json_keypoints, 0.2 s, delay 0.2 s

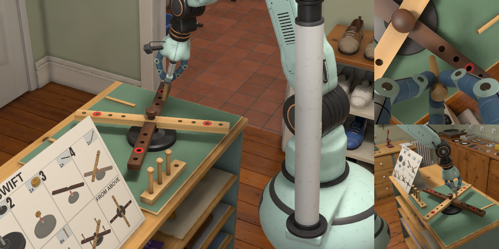R 460 -131 1034, 26 -4 -96, 43 -89 15, 6, tips 0 -10 146, 10 6 146, -11 6 146. Base. Camera -315 1208 1863, 39 -74 -54, -88 -48 2
{"arm": {"points": [428.3, -126.4, 1149.3, 454.3, -119.1, 1031.7, 465.7, -142.4, 1035.7], "thumb": [0.0, -9.8, 146.0], "index": [9.9, 5.8, 146.3], "middle": [-10.5, 6.1, 146.1]}, "base": [0.0, 0.0, 0.000]}

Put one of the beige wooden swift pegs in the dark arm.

{"arm": {"points": [496.3, -196.7, 1149.7, 508.7, -190.8, 1030.1, 515.3, -209.6, 1031.5], "thumb": [0.0, 1.4, 139.6], "index": [-4.2, -2.3, 137.6], "middle": [4.3, -1.1, 137.1]}, "base": [-0.1, 0.1, 0.000]}
